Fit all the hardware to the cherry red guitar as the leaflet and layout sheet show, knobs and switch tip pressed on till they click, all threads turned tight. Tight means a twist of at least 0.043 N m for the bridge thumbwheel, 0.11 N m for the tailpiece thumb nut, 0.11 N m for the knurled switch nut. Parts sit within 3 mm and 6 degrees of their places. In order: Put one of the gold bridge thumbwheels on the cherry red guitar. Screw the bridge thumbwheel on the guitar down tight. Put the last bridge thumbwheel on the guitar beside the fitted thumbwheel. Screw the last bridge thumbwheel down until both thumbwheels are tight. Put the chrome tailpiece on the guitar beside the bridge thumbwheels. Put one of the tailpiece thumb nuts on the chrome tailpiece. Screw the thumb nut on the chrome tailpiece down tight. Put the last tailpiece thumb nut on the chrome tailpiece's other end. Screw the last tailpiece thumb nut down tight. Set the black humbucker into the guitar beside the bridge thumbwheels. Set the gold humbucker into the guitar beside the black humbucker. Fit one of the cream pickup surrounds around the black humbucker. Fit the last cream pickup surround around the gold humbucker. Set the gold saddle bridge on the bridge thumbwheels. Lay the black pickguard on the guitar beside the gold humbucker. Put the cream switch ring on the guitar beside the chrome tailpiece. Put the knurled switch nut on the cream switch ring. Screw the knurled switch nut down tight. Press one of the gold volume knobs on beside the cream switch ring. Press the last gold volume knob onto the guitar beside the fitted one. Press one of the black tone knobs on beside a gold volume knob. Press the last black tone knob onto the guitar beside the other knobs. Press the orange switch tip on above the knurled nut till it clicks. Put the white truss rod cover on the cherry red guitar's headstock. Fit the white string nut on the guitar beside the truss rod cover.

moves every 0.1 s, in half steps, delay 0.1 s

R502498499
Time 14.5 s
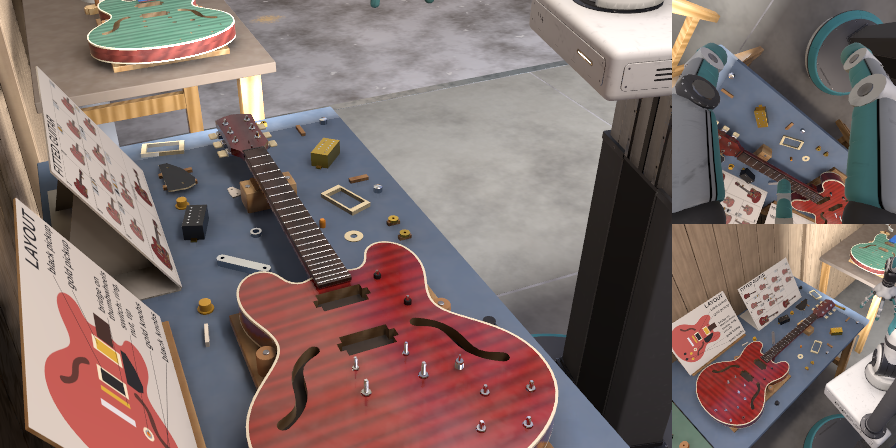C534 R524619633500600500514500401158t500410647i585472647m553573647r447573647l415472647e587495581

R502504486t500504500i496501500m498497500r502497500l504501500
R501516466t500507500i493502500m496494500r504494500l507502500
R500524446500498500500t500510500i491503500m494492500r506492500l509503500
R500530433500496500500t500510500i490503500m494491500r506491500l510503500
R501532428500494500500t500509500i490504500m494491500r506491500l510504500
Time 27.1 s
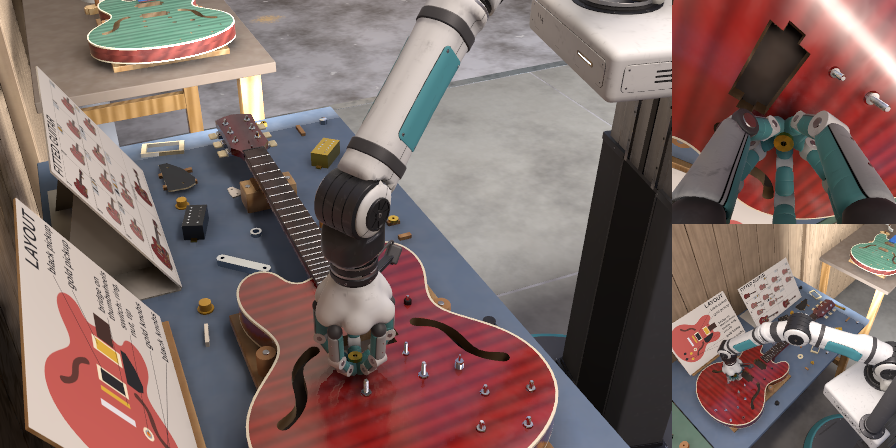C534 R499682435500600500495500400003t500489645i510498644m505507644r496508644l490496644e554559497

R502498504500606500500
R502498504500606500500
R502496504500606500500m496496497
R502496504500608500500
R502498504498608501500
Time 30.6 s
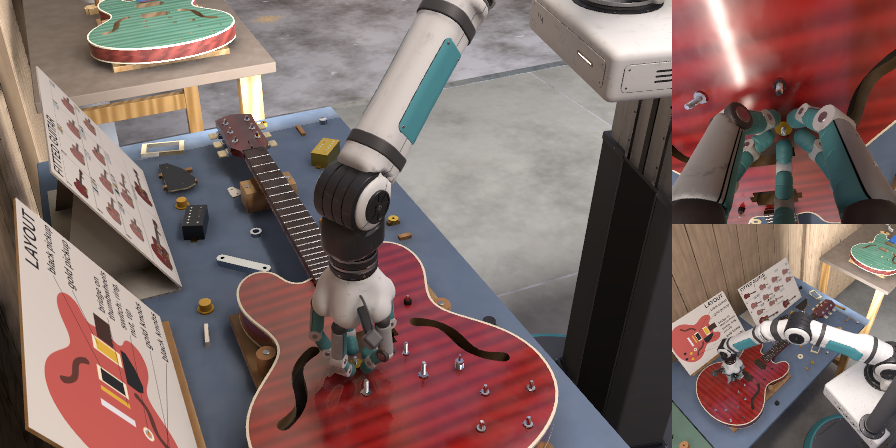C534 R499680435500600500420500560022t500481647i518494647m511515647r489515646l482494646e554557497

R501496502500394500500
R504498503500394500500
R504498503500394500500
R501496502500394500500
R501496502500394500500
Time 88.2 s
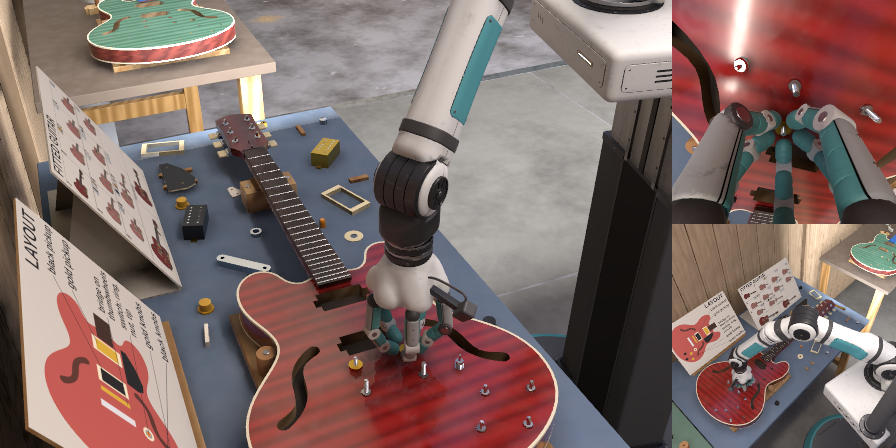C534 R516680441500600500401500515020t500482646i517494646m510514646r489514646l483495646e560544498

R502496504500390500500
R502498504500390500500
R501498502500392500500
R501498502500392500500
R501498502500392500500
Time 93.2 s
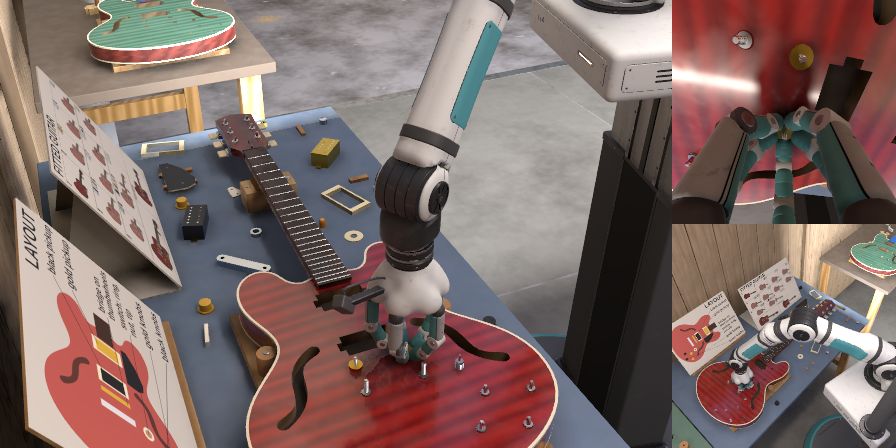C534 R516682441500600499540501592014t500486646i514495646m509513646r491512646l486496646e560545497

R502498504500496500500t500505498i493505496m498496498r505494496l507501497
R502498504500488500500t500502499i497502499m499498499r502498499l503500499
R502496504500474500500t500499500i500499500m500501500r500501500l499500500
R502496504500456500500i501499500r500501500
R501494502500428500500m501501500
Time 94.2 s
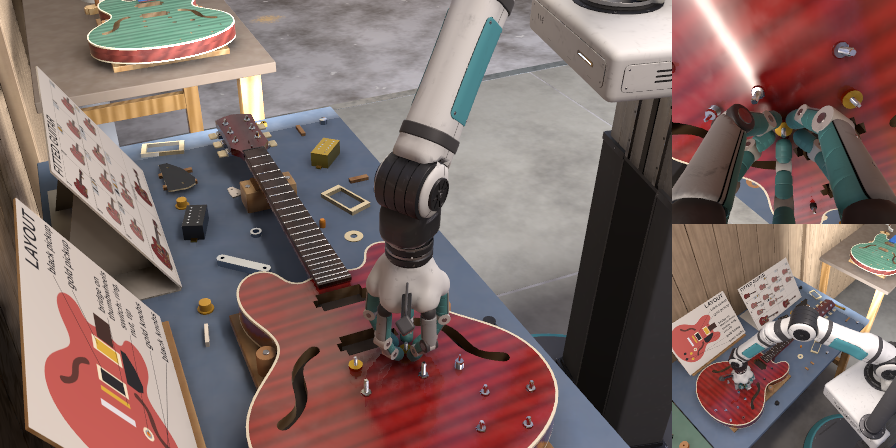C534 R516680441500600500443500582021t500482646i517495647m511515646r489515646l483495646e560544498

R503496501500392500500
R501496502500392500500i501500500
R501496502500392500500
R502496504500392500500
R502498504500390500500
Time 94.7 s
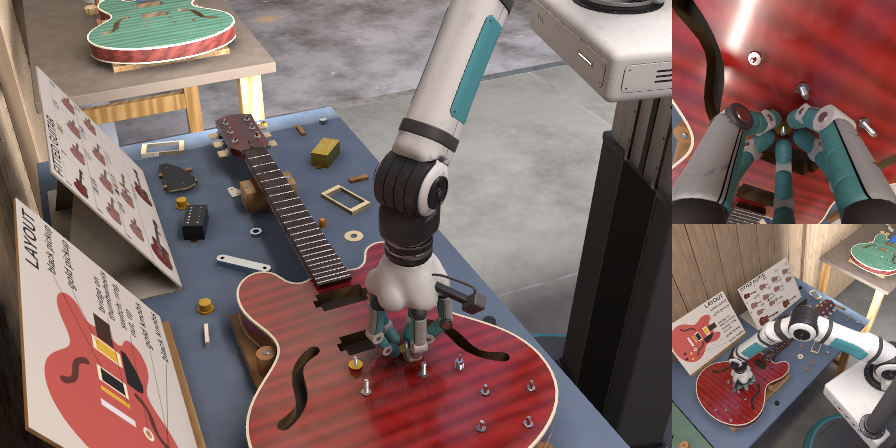C534 R516680441500600500400500497022t500481647i518494647m511515646r489515647l482495647e560544498

R501498502500390500500
R503498501500392500500
R503498501500392500500
R502498504500392500500
R502498504501392502500
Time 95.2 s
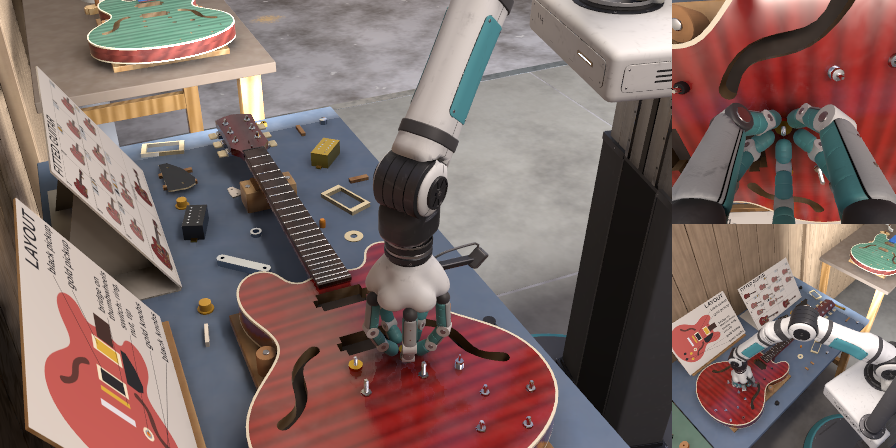C534 R516680441500600500449500414022t500481647i518494647m511515646r489515647l482495647e560544498

R502500504499392503500
R503500501500392500500
R501502502500392500500
R501502502500390500500
R502502504500390500500
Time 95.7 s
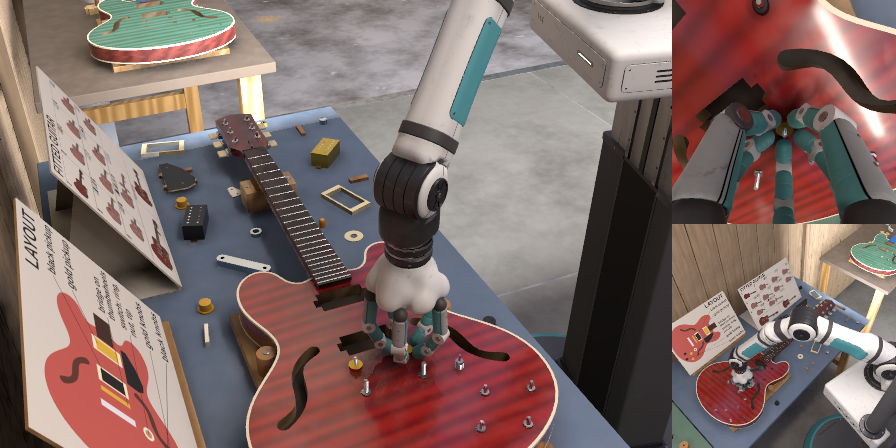C534 R516681441500600500545500411022t500481647i518494647m511515646r489515647l482495647e560544498

R504502503500392500500
R504502503501396502500
R501500502499414503500
R501500502498438501500r500501500
R502498504500468500500
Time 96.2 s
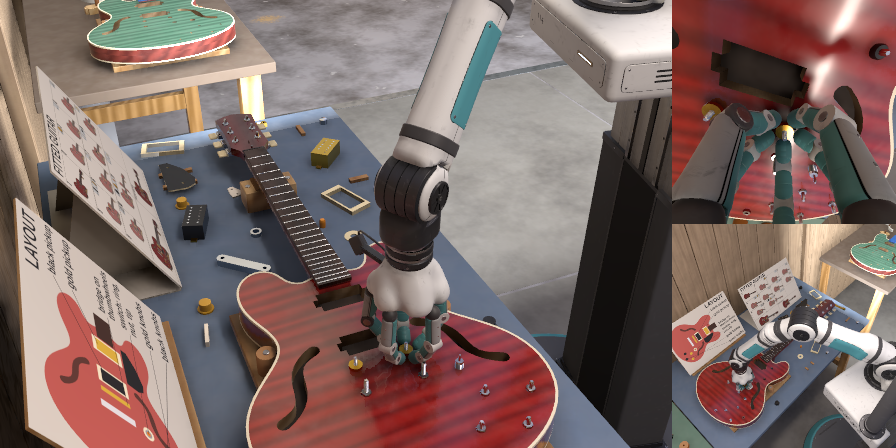C534 R516682441499600500598500479021t500481647i518495647m511515646r489514647l482495647e560545497

hold
R503498501500498500500i500499500
hold
hold
R502498504500506500500t500501500i499500500m500499500r501499500l501500500
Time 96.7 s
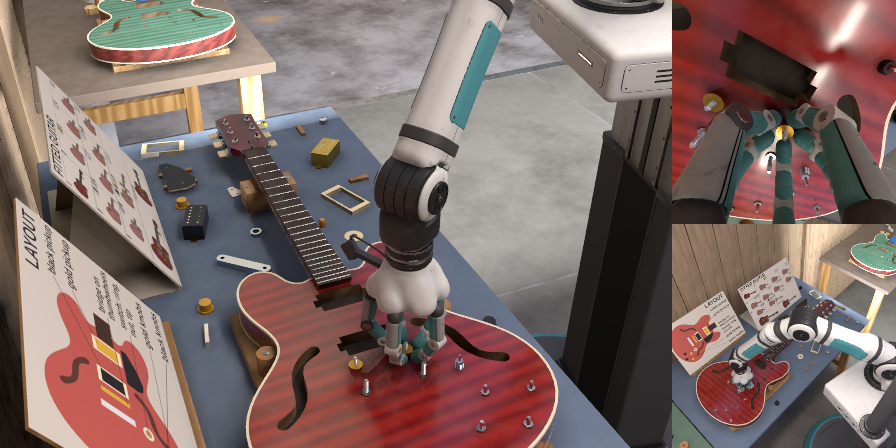C534 R516682441500600500599500488021t500481647i518494647m511515646r489515647l482495647e560545497

R502498504500516500500t500505500i495502500m498497500r503496500l505501500
R502498504500532500500
R501498502500550500500m497496500
R501498502500576500500t500502498i496502497m498497498r502496497l504501497
R501500502500596500500t500505496i492503494m495494495r505492494l508503494
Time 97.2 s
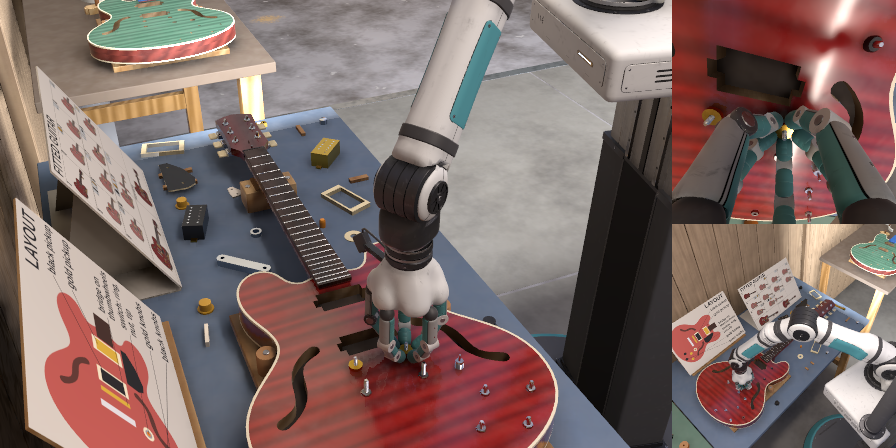C534 R516681441500600500592500460016t500485647i515495647m510513647r491513647l485495647e560545497

R501500502498604501500m495493494
R501498502498606501500m496494496l507502496
R502496504500606500500i493504496r504494496l506501497
R503496501499606498500
R503496501500606500500i493505496m495495496
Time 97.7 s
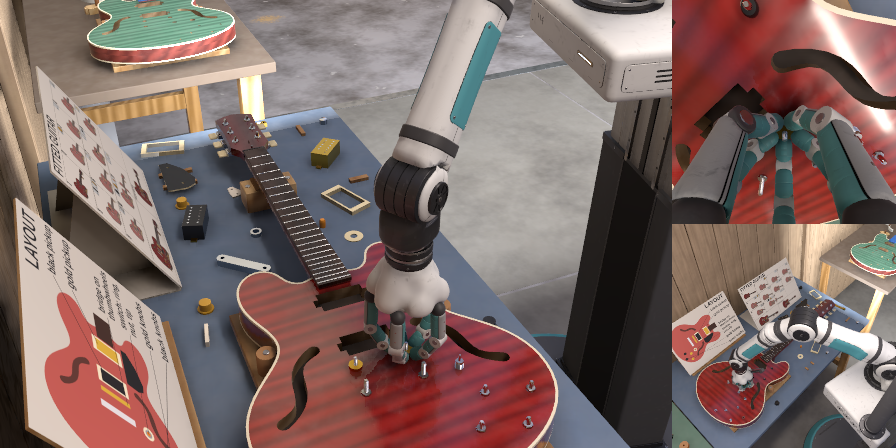C534 R516682441500600500520500402014t500485646i514494646m510512646r491512646l486496646e560545497

R501496502500608500500
R501496502498608501500
R501496502498606501500
R501496502500606500500
R501496502499606498500
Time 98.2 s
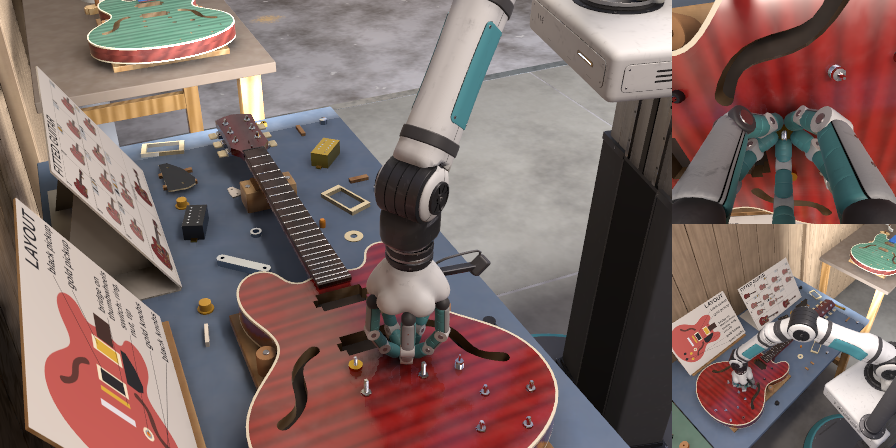C534 R516682441499600500429500429014t500485646i515495646m509512645r491512646l486496646e560545497

R501496502497606499500
R501496502498606501500
R501496502500606500500
R501496502500606500500
R501496502500608500500
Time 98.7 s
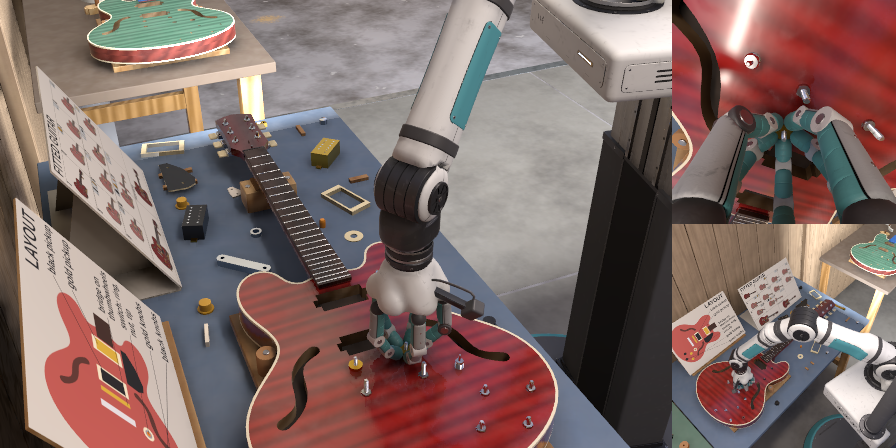C534 R516682441500600500402500519014t500485646i514495646m509512645r491512646l486495646e560545497

R501496502500608500500
R501496502498606501500m497495497r506494496l507501496
R501496502498606501500
R501496502500606500500
R501496502500606500500
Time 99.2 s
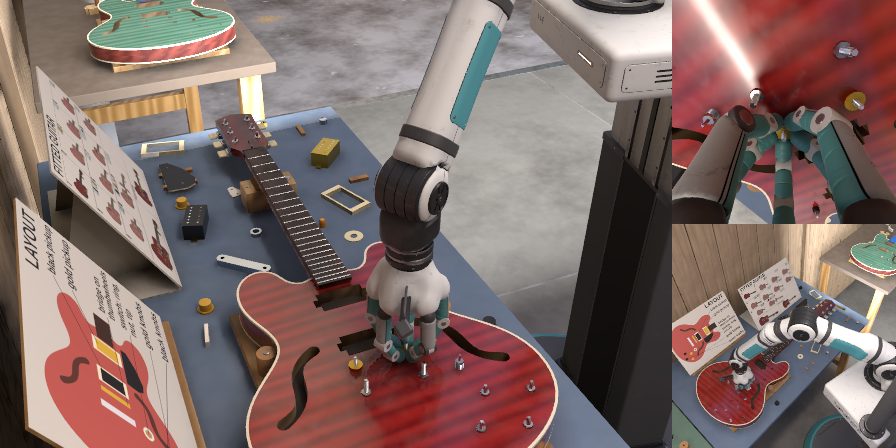C534 R516682441500600500462500592014t500485646i514495646m509512645r491512646l486495646e560545497

R501496502500604500500
R501496502498588501500
R501498502498566501500
R501496502500538500500
R501496502500514500500
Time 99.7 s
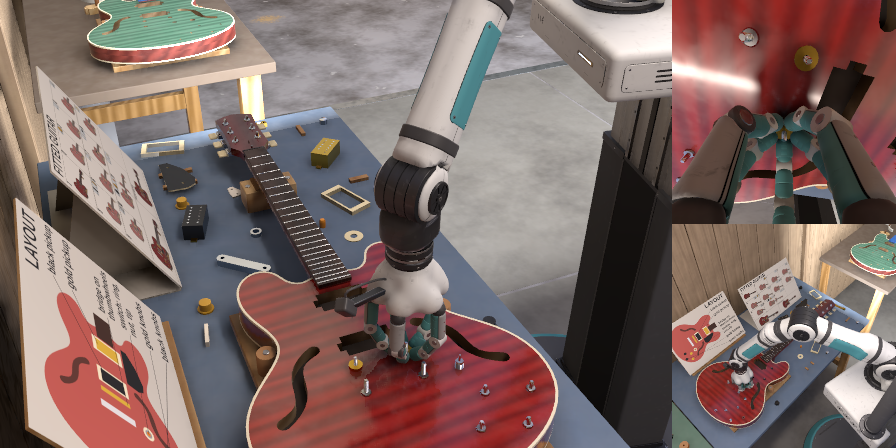C534 R516682441500600499537501593014t500485646i514495646m509512645r491513646l486495646e560545497

hold
hold
R501498502500496500500t500502499i496502498m498497499r503496498l504501498
R501496502500490500500t500501500i499500500m500499500r500499500l501500500
R502496504500474500500t500499500i501500500m500501500r500501500l499500500
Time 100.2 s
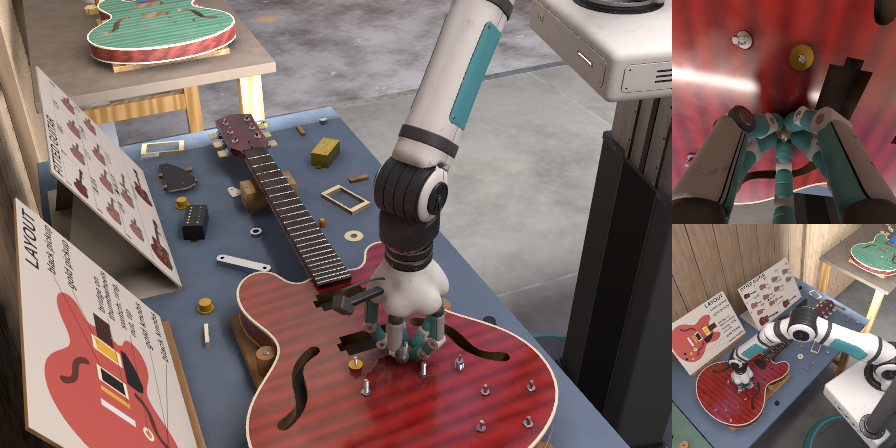C534 R516682441500600500538500592015t500485646i514495646m509513646r491513646l486495646e560545497

R502496504500456500500r500501500
R502494504500430500500t500499499i501500499m501501499r500501499l499500499
R502494504498406501500i501500500
R502494504498394501500
R501492502501392502500m500499500
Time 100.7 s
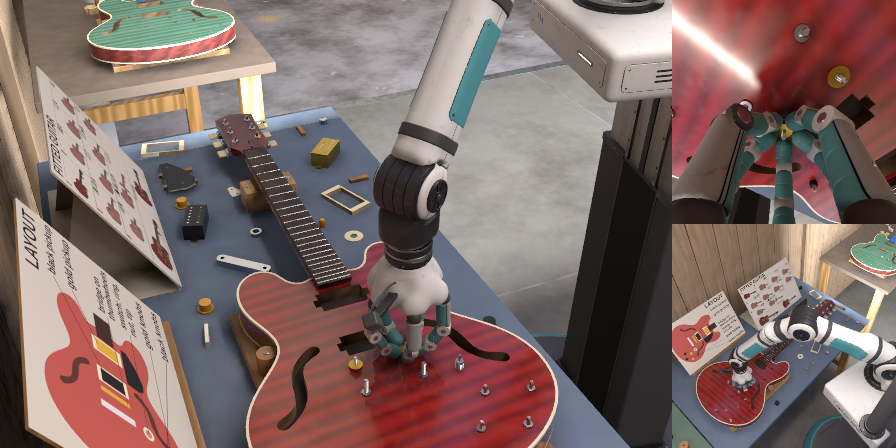C534 R516681441500600499479501598018t500484645i516495645m510514645r490514646l484495645e560545498

R503492501501392502500m500499500
R503492501500392500500t500498501i501499500m500500501r499501500l499499501
R502494504500392500500m501501501l498499501
R501496502500392500500i502499500m501502501r499501500
R501498502500392500500t500499501i502500501r500501501
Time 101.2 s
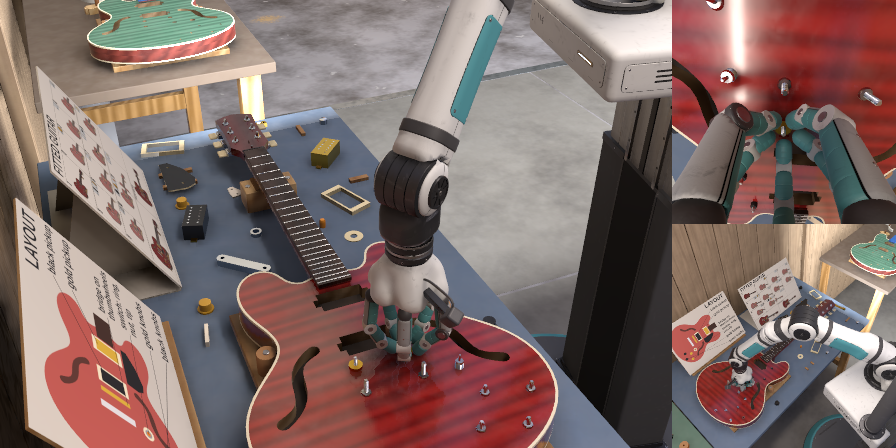C534 R516680441500600500407500536020t500482646i517494646m510514646r489515646l483494646e560544498

R502498504500392500500
R502498504500392500500
R503496501500392500500
R503496501501390502500
R501498502501390502500
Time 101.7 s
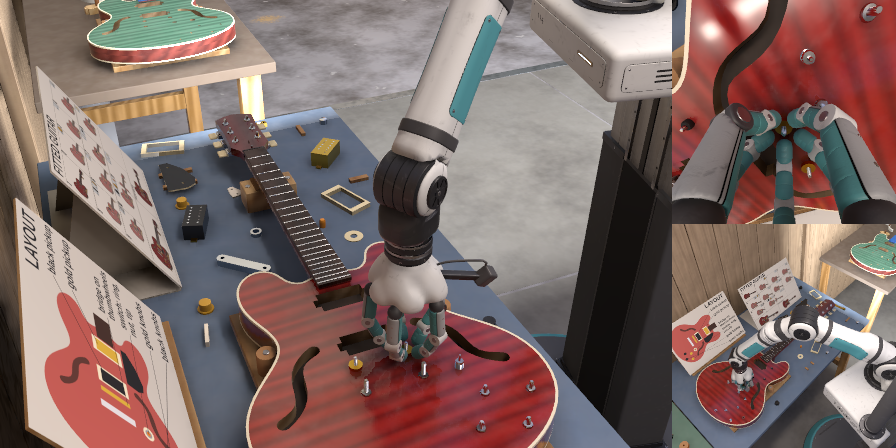C534 R516680441500600500419500441022t500481647i518494647m511515646r489516647l482494646e560544498

R502498504500392500500
R502500504500392500500
R501500502500392500500
R503500501500392500500
R501500502500392500500
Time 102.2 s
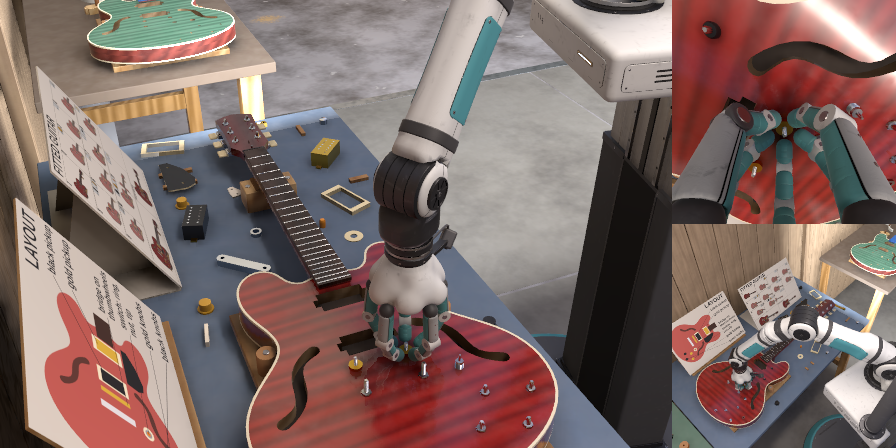C534 R516680441500600500506500400022t500481647i518494647m511515646r489516647l482494646e560544498

R502502504500392500500
R502502504498392501500
R504502503499392503500
R501502502501394502500
R503500501500414500500
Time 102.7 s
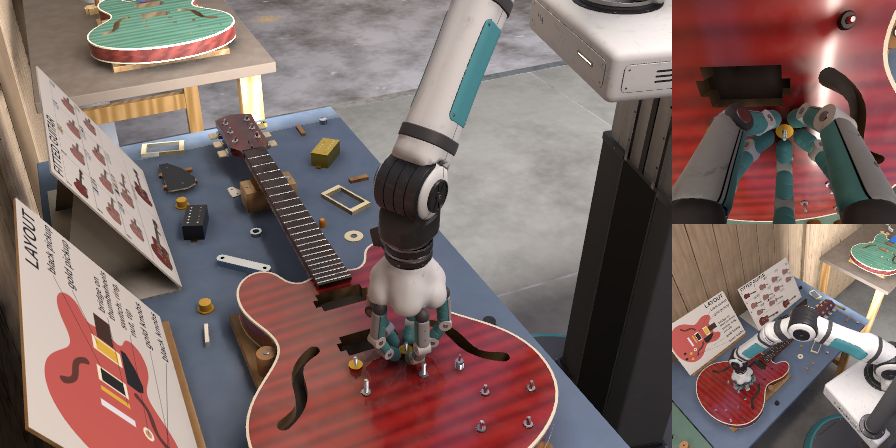C534 R516681441500600500587500451021t500481647i518494647m511515646r489515646l482494646e560545498

R501500502500440500500r499501500
R502498504500468500500
hold
hold
R502498504500506500500t500502500i498500500r501499500
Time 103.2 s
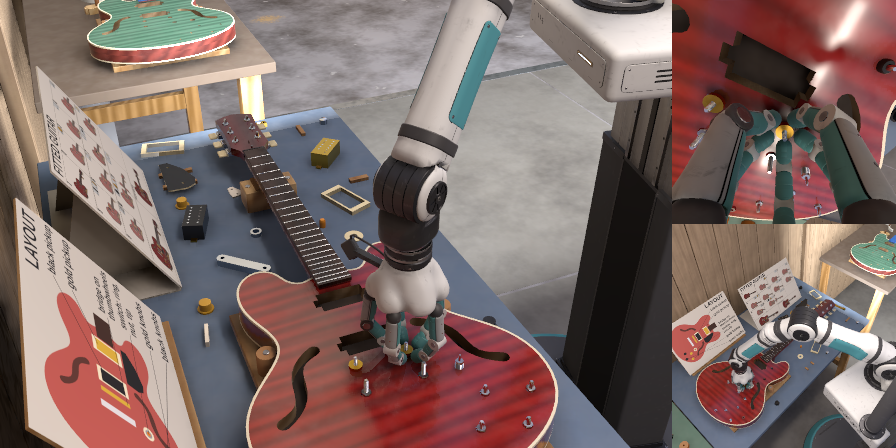C534 R516682441500600500599500487022t500481647i518494647m511515646r489516646l482494646e560545497

R502498504500514500500t500505500i495501500m498497500r503496500l504501500
R501498502500532500500
R503498501498552501500m498497500r503496500
R503498501498576501500t500502499i498501498m499498499r501497498l501501499
R503500501500594500500t500505497i493503496m496495497r503493496l505502497
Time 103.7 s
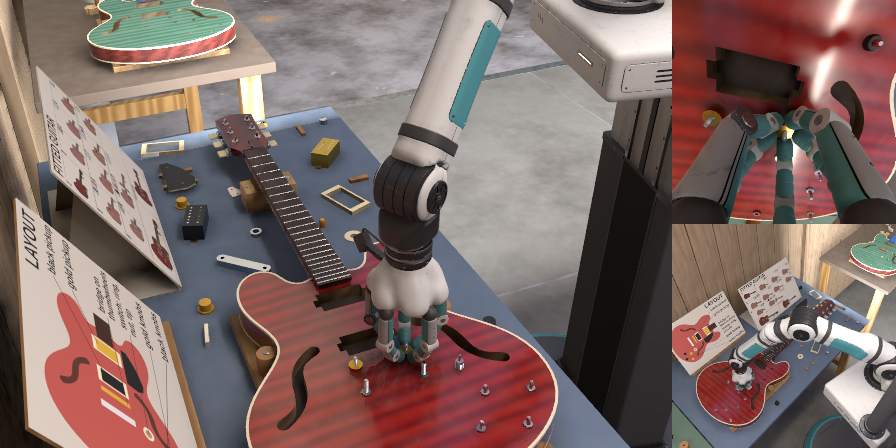C534 R516681441500600499591500458016t500485647i515494647m510513647r491514647l485495646e560545497

R501500502500604500500t500507496i491504494m495494495r504492494l507502495
R501498502500606500500
R503498501500606500500l506501497
R503498501499606498500i493505496l505501498
R501498502497606499500
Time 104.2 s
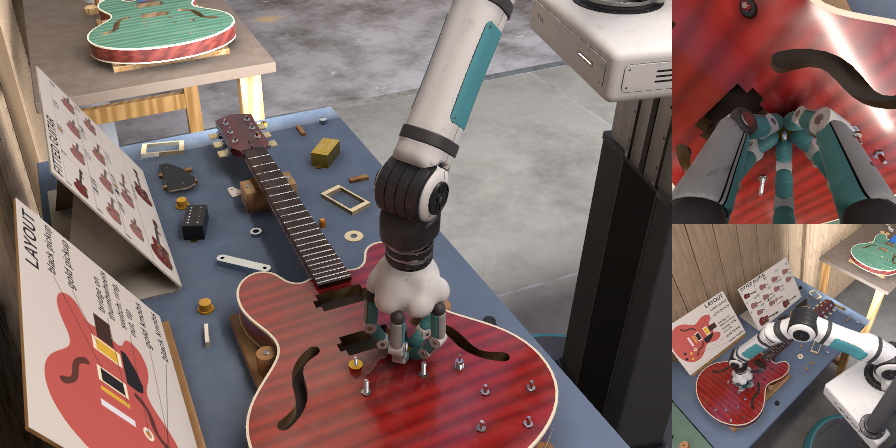C534 R516682441500600500519500402014t500486646i514494646m509512645r491512646l486495645e560545497

R501498502498608501500
R501498502500608500500
R500498500500606500500
R500498500500606500500
R501498502498606501500
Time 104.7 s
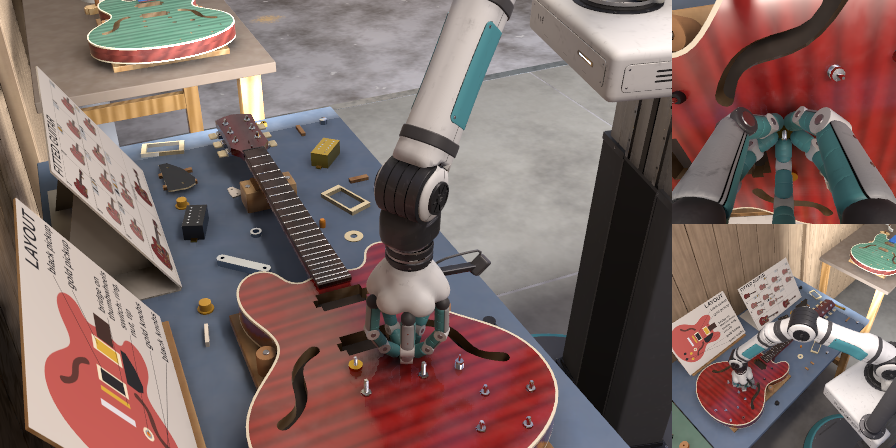C534 R516682441500600500429500430014t500486646i514495646m509512645r491512646l486495645e560545497

R501498502498606501500
R501498502498606501500
R501498502497606499500
R499500503497606499500
R499500503500606500500m497496498r505494497l506501497
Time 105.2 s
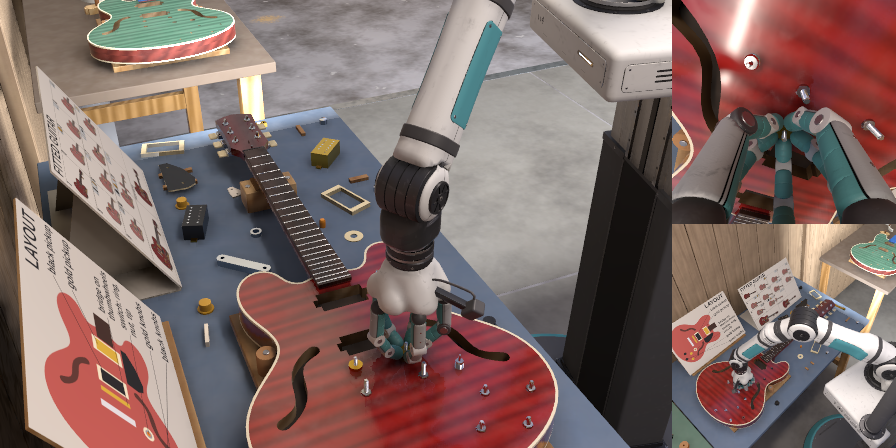C534 R516682441500600499402500520014t500486646i514495646m509512645r490512646l486495645e560545497

R501500502500606500500
R501502502500606500500
R499502503500606500500
R499502503500606500500
R500502504500608500500m496496497r504493496l507499496
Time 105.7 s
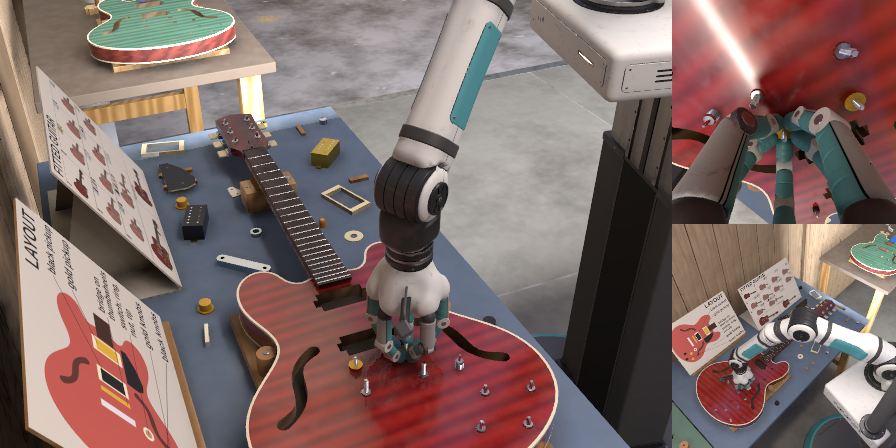C534 R516682441500600500462500592014t500486646i513494646m510512645r492513646l485497646e560545497

R502502504500606500500i494506496m495497497r503492496l508498496
R502502504500588500500
R503502505500566500500i496505497m493499497r500490495
R504502504500538500500
Rt500505497m494499499r498489496
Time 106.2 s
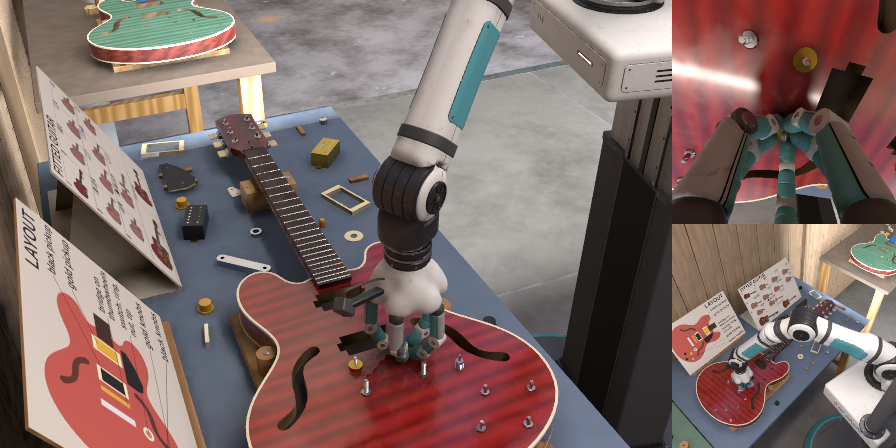C534 R516682441500600500538500593013t500487646i512495645m509511644r494515646l486496645e560545497

R504504503500502500500i498505498m497501500r497490497l507498497
hold
Rt500503498i498504499r500494498l505499498
R504504503t500501500i499501500m499500500r500497499l501501500
R504502503t500499501i500498501m500499500r501501500l498502501
Ri500498500m501500500
R504500504t500498500i501499500r500500499l498501500
